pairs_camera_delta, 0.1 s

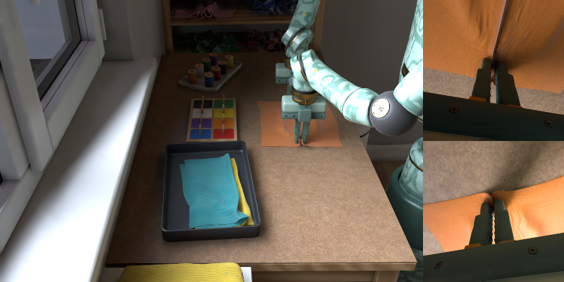R 251 -122 1466, 2 84 55, 100 1 -6, 5. L 244 -8 1290, 3 84 54, 100 1 -7, 8. Base. Camera 715, -3 -84 -54

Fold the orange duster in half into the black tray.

R: position x=+0 y=+3 z=+4 rotation rx=+0.0 ry=-0.1 rz=+0.1 grip=+4 | L: position x=+0 y=+4 z=+1 rotation rx=-0.2 ry=+0.1 rz=-0.2 grip=+1 | base forward=+0 left=+0 turn_left=+0.0
